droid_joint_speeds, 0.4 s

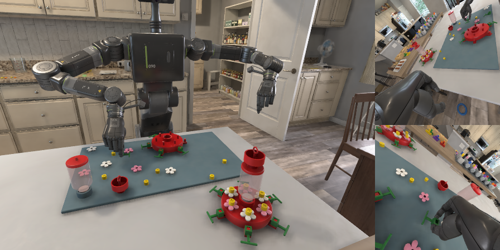R joints 61 56 -87 118 28 -70 82, 440 -229 51, 0 0 -100, 99 -15 0, 4, tips 15 33 125, 16 59 126, 7 44 69, -9 40 61, -21 39 55. L joints 36 85 -41 100 108 -55 -41, 412 413 164, 0 -1 -100, -70 71 -1, 16, tips 15 -25 125, 15 -69 125, 6 -43 74, -10 -41 65, -22 -39 60. Torso joints 333. Base. Camera 1160 -195 462, -87 29 -39, 31 95 2

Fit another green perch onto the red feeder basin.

[0.15, -0.13, -0.12, 0.38, 0.09, 0.05, -0.42, 1.00, 0.000, 0.000, 0.000, 0.000, 0.000, 0.000, 0.000, 0.001, -0.009, -0.002, 0.002, -0.005, -0.001, 0.003, -0.006, 0.00, 0.00, 0.00, 0.00, 0.00, 0.00, 0.00, 0.83, 0.000, 0.000, 0.000, 0.000, 0.000, 0.000, 0.000, 0.000, 0.000, 0.000, 0.000, 0.000, 0.000, 0.000, 0.000, -0.001, 0.000, 0.000, 0.000]
